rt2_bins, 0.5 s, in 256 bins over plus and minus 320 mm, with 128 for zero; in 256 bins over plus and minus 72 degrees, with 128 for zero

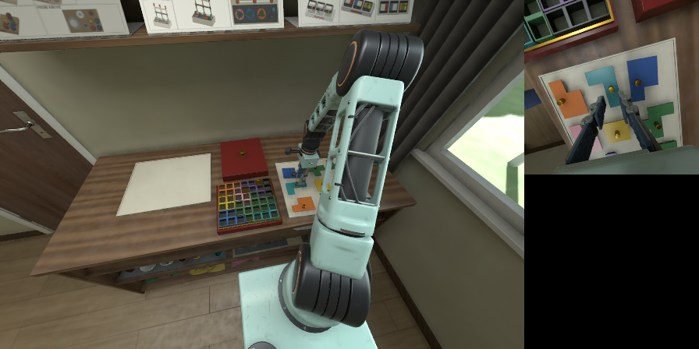R 485 -158 76, 1 0 -100, 100 -4 1, 29. Base. Camera -4 121 734, 63 -11 -77, -18 -98 0

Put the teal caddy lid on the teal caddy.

0 129 131 125 128 128 128 201 128 128 128
